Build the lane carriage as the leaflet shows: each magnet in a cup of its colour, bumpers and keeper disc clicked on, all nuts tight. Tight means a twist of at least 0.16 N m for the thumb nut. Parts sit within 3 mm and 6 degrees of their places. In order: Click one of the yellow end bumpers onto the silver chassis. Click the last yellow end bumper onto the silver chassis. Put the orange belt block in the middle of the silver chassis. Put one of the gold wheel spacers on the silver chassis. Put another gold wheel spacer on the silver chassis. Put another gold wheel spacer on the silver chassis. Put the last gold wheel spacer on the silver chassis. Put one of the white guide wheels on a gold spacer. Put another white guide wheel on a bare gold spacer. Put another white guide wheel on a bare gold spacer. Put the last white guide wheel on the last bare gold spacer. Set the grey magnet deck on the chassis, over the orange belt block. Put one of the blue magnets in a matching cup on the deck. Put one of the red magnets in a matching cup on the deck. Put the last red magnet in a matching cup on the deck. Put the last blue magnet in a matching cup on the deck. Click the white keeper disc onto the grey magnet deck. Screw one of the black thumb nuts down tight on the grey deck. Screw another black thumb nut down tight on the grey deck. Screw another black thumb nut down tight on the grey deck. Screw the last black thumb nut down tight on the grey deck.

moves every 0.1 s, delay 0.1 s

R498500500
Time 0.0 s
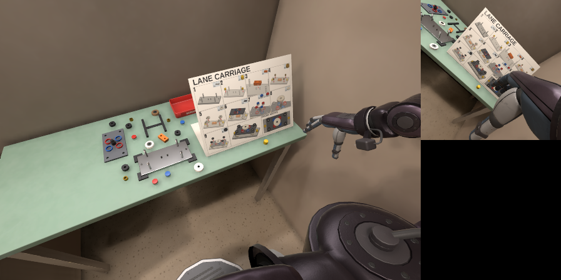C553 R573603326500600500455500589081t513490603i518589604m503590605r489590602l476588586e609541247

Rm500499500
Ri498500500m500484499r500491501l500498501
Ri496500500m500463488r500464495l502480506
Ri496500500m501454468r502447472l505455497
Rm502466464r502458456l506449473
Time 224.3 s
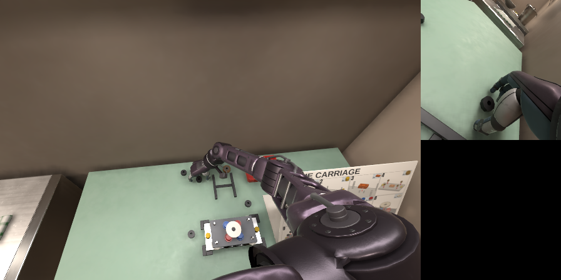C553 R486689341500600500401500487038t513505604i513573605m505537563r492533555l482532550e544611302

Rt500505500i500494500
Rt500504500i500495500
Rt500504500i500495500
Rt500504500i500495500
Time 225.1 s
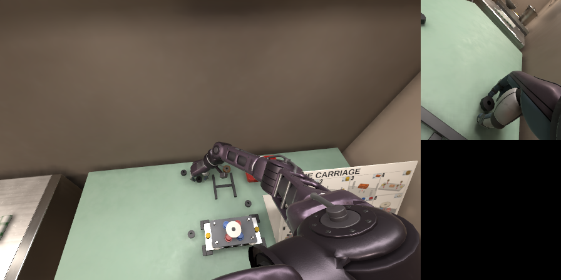C553 R486689341500600500401500486021t513515604i513560605m505536563r492533555l482532550e544611302

Rt500504500i500496500
Rt500504500i500496500
Rt500504500i500496500
Rt500504500i500496500
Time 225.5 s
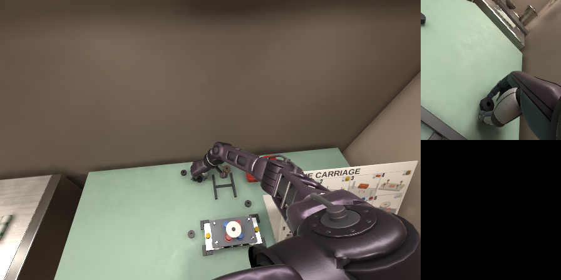C553 R486689341500600500401500486015t513519604i513556605m505536563r492533555l482532550e544611302

Rt500504500i500495500
Rt500503499i500496499m500500499l501500499
Rt501508498i501492497m500500498r500501498l501501498
R499498500t501512497i502489496m501500497r500500497
R499485499500498500500i501490497l501500498e511493505
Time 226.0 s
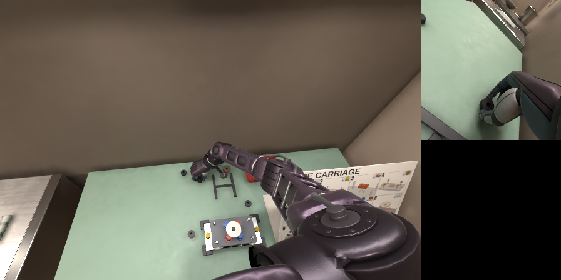C553 R486689341500600500401500486012t513521604i513554605m505537561r492534554l482533549e544611302

R500471498500495500500t501512497i501489497m500500497r500500498l500500498e520487508
R502462495500490500500r500500498l500500498e523483510
R502459491500484500500m500500497r500500498l500500498
R504462483500481500500
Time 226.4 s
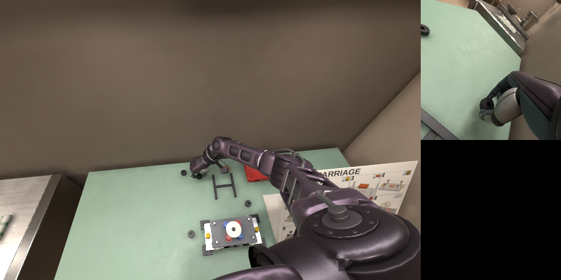C553 R487678340500600500403500477011t513521604i513554605m505537558r492533551l482533547e552605306

R507467475499480500500m500500497r500500498l500500498
R511478466499480500500
R512488461499480500500
R513495458499480500500m500501498r500501498l500501499
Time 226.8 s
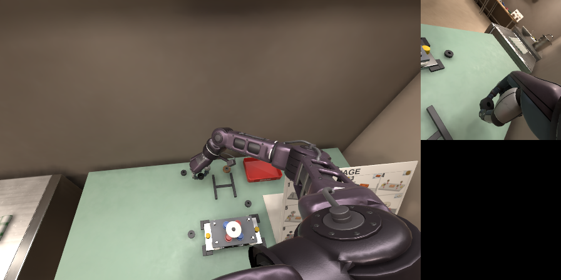C553 R490666329500600501413501451011t513521604i513554605m505537555r492533549l482533545e560601305

R513498458499480500500
R513500457499480500500
R513501458499480500500
R513502457499480500500t500511498r499501499l500501499
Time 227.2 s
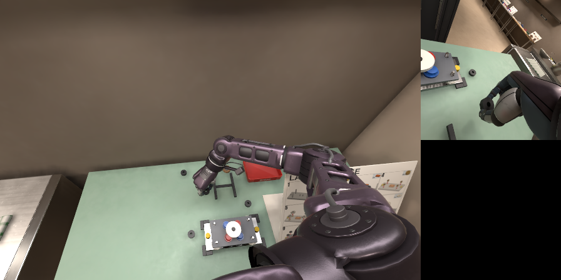C553 R496666313500600500429500429012t513521604i513554605m505538553r492534548l482534544e566601303

R513504459500480500500
R512509462500481500500
R510514468499483500500
R506517479499487500500
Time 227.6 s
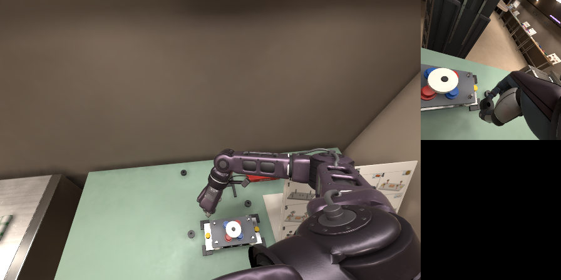C553 R501668299500600501448501414012t513521604i513554605m505538553r491535547l482535543e569602301

R503517489500490500500
R500511495
R500505498500498500500
hold
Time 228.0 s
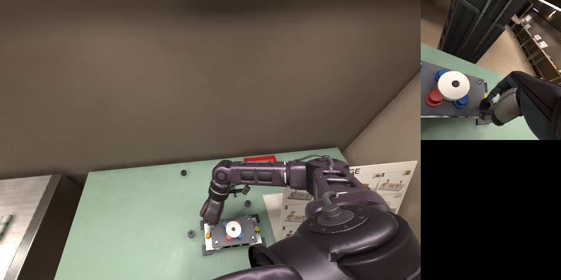C553 R503674293500600500461500408012t513521604i513554605m505538553r491535547l482535543e567604299

hold
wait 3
R498499500
hold
hold
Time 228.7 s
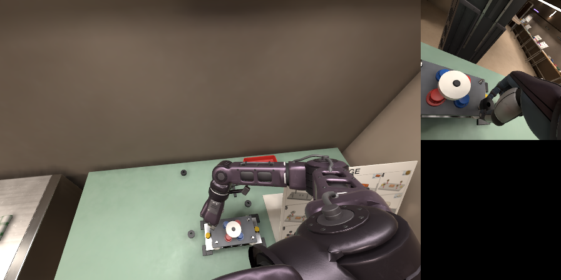C553 R503674293500600500461500408012t513521605i513554605m505538553r491535547l482535543e567604299

hold
R499501498
R499502497
R499503496500503499500
R499504498500510500500
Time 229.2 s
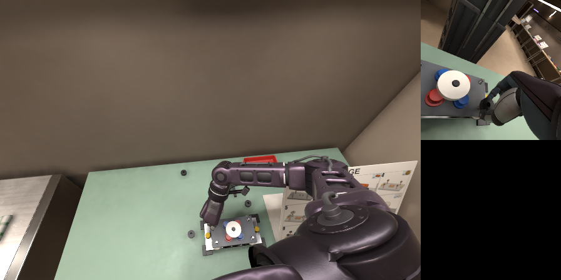C553 R503674293500600500461500408012t513521604i513554605m505538553r491535547l482535543e567605299

R499505499500515500500
R500505500500516500500
R500505499500516500500e510497495
R500505499500517500500
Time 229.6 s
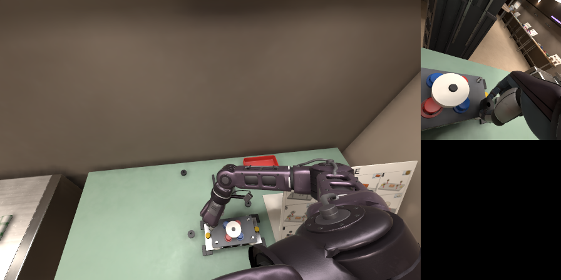C553 R502677293500600500442500419012t512521605i513554605m505538553r491535547l482535543e570605296

R499505499500514500500
hold
R500501499
R499500500500498500500t503512497r500501500
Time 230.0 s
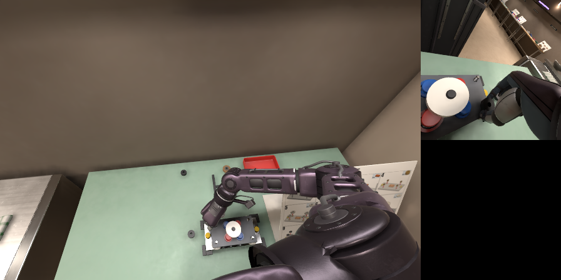C553 R502678293500600500432500427012t511521604i513554605m505538553r491535547l482535543e572604295

hold
hold
hold
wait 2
R496501503500498500500t502507498i501493498
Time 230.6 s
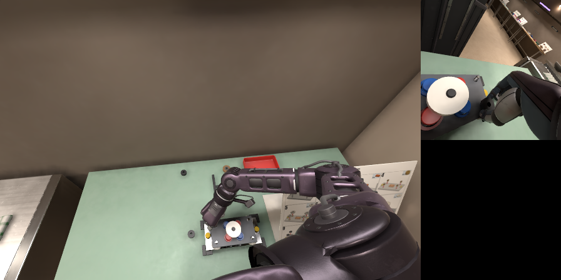C553 R502678293500600500433500425012t512522604i513554605m505538553r491536547l482535543e572604295

R493502507t500501500i500499500
R490502506t499498500i500502500
R490502502t498497500i500503500
R502501490
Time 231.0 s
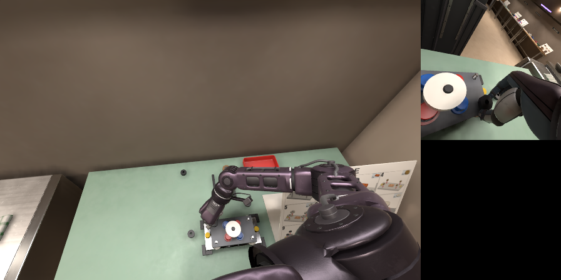C553 R500678294500600500435500424014t512520604i513556605m505538553r491536547l482535543e569606296

R517500483t500499500i500503500m500500502r500500501l500500501
R521499489m500499503r500500502l500498502
R515499502t504503500
R497500516m500499504r500500503l501499503
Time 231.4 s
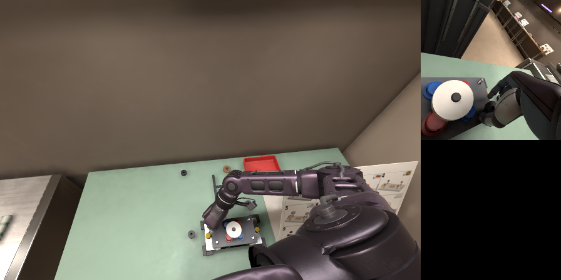C553 R505678291500600500435500424018t512518604i513559605m505537555r491536548l481534544e574603294

R481500520m500500505r500498505l501500503
R477500510i499500500l501499502
R484500497l500499502
R502500484m500500501r500500502
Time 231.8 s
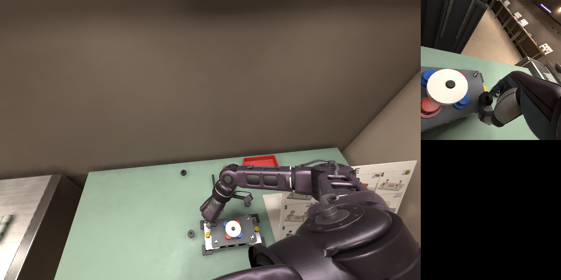C553 R500678295500600499435500424017t513519604i513560605m505537560r492534553l482533547e569606296

R517499479m500500501l500500501
R521500488t501501500m500500501l501500501
R514500502t503503500
R497500516m500500501l500500501
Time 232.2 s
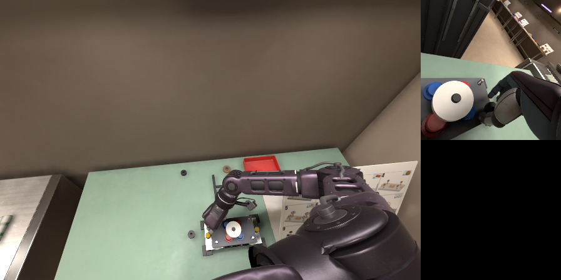C553 R505678290500600500435500424018t512518604i513560605m505537561r492534555l482532549e574604294

R482500520r500500501
R478500510
R484500497i500496499
R501500483i500498500
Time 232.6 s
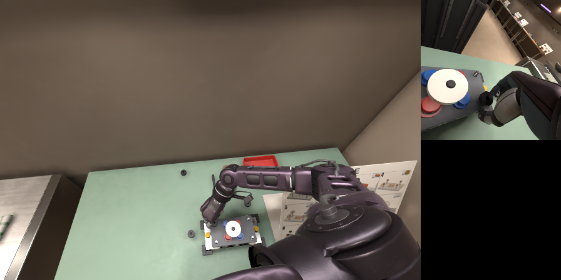C553 R500678295500600499435499424017t513519604i513560605m505536562r492534556l482532550e569606296

R517499479
R521499488
R514500502
R496500516
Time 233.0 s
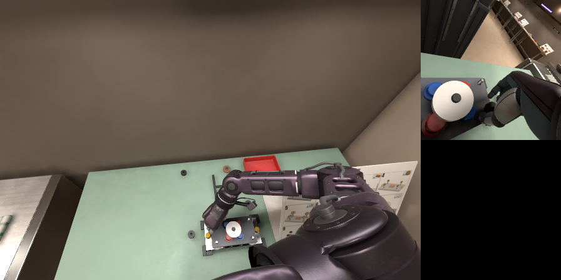C553 R505678290500600500435500424017t512518605i513559606m505536562r492534556l482532550e574604294

R482500520
R478500510
R485500497
R502500484
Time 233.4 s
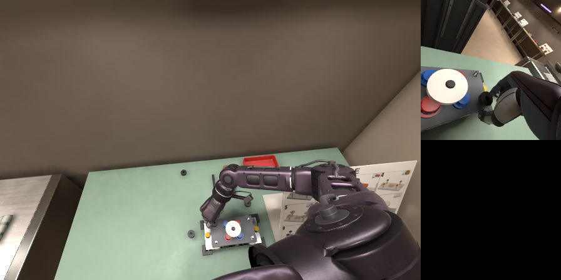C553 R501678296500600500435500424017t513519605i513561606m505537562r492534556l482532550e570606296

R517499479
R521500488
R514500502
R496500516
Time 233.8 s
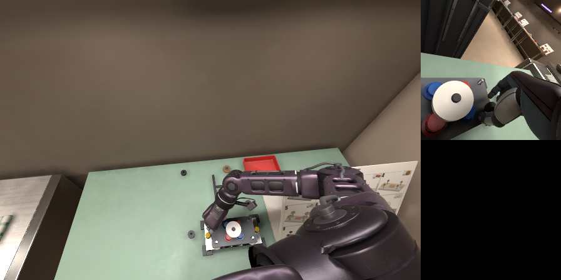C553 R505678290500600500435500424017t512518605i513559606m505537562r492534556l482532550e574604294

R481500520
R478500510
R485500497
R502500484
